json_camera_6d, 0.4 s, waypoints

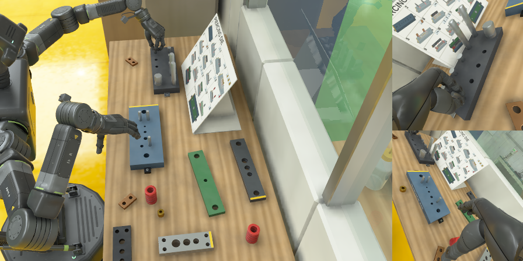R -247 32 1235, -1 67 74, 76 -47 44, 96, tips 15 -12 123, 21 106 124, 4 106 125, -13 107 122, -28 104 102. L -188 -375 1832, -2 67 74, -87 -38 32, 2, tips 15 -38 124, 24 -52 126, 6 -58 125, -9 -40 62, -21 -39 56. Base. Camera 1163, 1 -67 -74
{"right": {"position": [-0.247, 0.032, 1.235], "rotation": [-0.645, -0.575, 0.504, 0.764, -0.472, 0.439], "gripper": 0.096, "thumb": [0.015, -0.012, 0.123], "index": [0.021, 0.106, 0.124], "middle": [0.004, 0.106, 0.125], "ring": [-0.013, 0.107, 0.122], "little": [-0.028, 0.104, 0.102]}, "left": {"position": [-0.188, -0.375, 1.832], "rotation": [-0.495, 0.638, -0.590, -0.869, -0.376, 0.322], "gripper": 0.002, "thumb": [0.015, -0.038, 0.124], "index": [0.024, -0.052, 0.126], "middle": [0.006, -0.058, 0.125], "ring": [-0.009, -0.040, 0.062], "little": [-0.021, -0.039, 0.056]}, "base": [0.000, 0.000, 0.000]}

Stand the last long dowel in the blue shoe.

{"right": {"position": [-0.247, 0.032, 1.235], "rotation": [-0.645, -0.575, 0.504, 0.764, -0.472, 0.439], "gripper": 0.096, "thumb": [0.015, -0.012, 0.123], "index": [0.021, 0.106, 0.124], "middle": [0.004, 0.106, 0.125], "ring": [-0.013, 0.107, 0.122], "little": [-0.028, 0.104, 0.102]}, "left": {"position": [-0.190, -0.390, 1.793], "rotation": [-0.539, 0.616, -0.574, -0.842, -0.410, 0.351], "gripper": 0.000, "thumb": [0.016, -0.050, 0.120], "index": [0.022, -0.046, 0.124], "middle": [0.006, -0.052, 0.122], "ring": [-0.009, -0.040, 0.058], "little": [-0.021, -0.040, 0.053]}, "base": [0.000, 0.000, 0.000]}
